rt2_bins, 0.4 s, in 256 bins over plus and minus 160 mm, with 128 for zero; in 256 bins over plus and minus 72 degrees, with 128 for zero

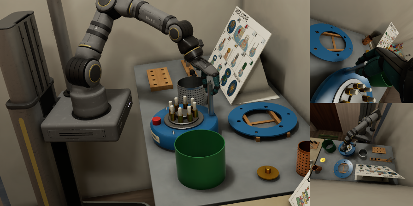R 507 -70 151, 0 1 -100, 76 -65 -1, 9, tips 11 28 104, 21 47 105, 6 53 105. Base. Camera 541 -1245 734, -17 87 -46, 99 13 -10

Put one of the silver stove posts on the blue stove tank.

0 128 128 128 128 128 46 255 128 128 128 128 128 128 128 128 128 128 128 128
